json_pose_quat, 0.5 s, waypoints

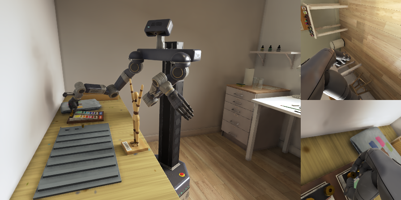R 503 -475 50, 0 0 -100, 5 -100 0, 4, tips 17 34 106, 18 61 108, 7 45 63, -10 42 56, -22 42 51. L 200 342 185, -70 29 -65, -58 -76 29, 96, tips 15 12 123, 21 -106 124, 4 -106 125, -13 -107 122, -28 -104 102. Base. Camera 1057 883 533, -70 -66 -27, -69 72 1
{"right": {"position": [0.503, -0.475, 0.050], "rotation": [0.002, -1.000, -0.023, 0.002], "gripper": 0.004, "thumb": [0.017, 0.034, 0.106], "index": [0.018, 0.061, 0.108], "middle": [0.007, 0.045, 0.063], "ring": [-0.010, 0.042, 0.056], "little": [-0.022, 0.042, 0.051]}, "left": {"position": [0.200, 0.342, 0.185], "rotation": [0.000, 0.840, -0.346, -0.418], "gripper": 0.096, "thumb": [0.015, 0.012, 0.123], "index": [0.021, -0.106, 0.124], "middle": [0.004, -0.106, 0.125], "ring": [-0.013, -0.107, 0.122], "little": [-0.028, -0.104, 0.102]}, "base": [0.000, 0.000, 0.000]}

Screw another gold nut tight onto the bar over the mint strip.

{"right": {"position": [0.502, -0.477, 0.049], "rotation": [0.003, -0.877, -0.480, 0.005], "gripper": 0.008, "thumb": [0.017, 0.030, 0.106], "index": [0.018, 0.064, 0.108], "middle": [0.007, 0.044, 0.068], "ring": [-0.010, 0.041, 0.059], "little": [-0.021, 0.040, 0.054]}, "left": {"position": [0.199, 0.341, 0.186], "rotation": [0.001, 0.840, -0.347, -0.418]}}
